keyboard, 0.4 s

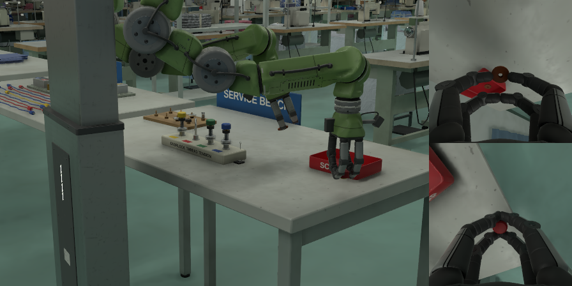R 305 438 1388, 0 100 0, 23 0 -97, 0, tips 19 -3 146, 18 4 146, -18 2 146, -18 -4 146. L 206 388 1662, 36 93 0, 0 0 100, 22, tips 18 18 131, 18 -20 131, -18 -7 126, -18 7 125. Base. Camera 1313, 0 25 97, 100 0 0

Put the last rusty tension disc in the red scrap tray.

L> d54 f11 s28 i1 q15 l5 x15
